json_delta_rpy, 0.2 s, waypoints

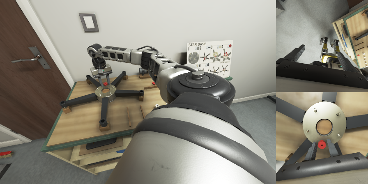R 517 -392 82, 0 0 -100, 45 89 0, 35. L 295 235 485, 0 0 -100, 0 -100 0, 110. Base. Head -60 42. Camera 82 -72 451, 37 -64 -67, -87 -50 0

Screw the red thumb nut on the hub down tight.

{"right": {"position": {"x": -0.1, "y": -0.1, "z": 0.5}, "rotation": {"roll": 0.0, "pitch": 0.0, "yaw": 23.9}}, "left": {"position": {"x": -0.5, "y": -0.4, "z": 0.2}, "rotation": {"roll": 0.0, "pitch": 0.0, "yaw": -0.1}}, "head": {"pan": 0.1, "tilt": 0.0}}
